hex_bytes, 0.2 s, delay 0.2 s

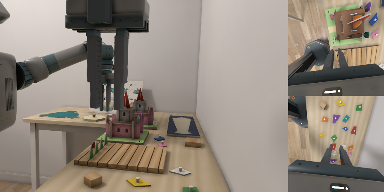R -61 51 371, 0 100 0, 98 0 -21, 30. L -181 174 1022, 0 100 0, 99 0 -15, 18. Base. Camera 340, 0 11 99, 100 -3 0

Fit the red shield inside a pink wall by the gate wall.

7FA800802800800800C3D5ED7F996E80280B806DC8800800800
